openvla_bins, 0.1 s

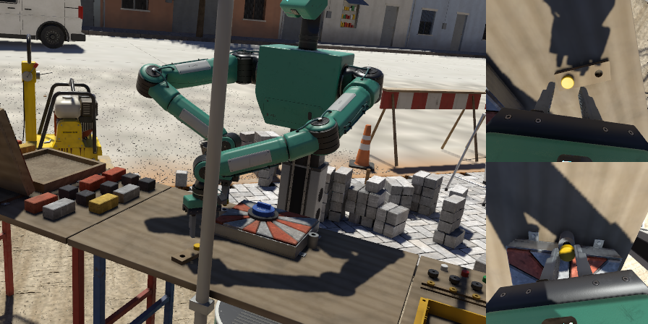R -66 135 1783, -9 95 29, 15 -28 95, 26. L -133 218 1531, -9 95 29, -88 6 -48, 42. Base. Camera 748, 9 -95 -30

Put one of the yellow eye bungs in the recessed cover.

129 129 127 128 128 128 42 128 128 128 128 128 128 99 128 128 128
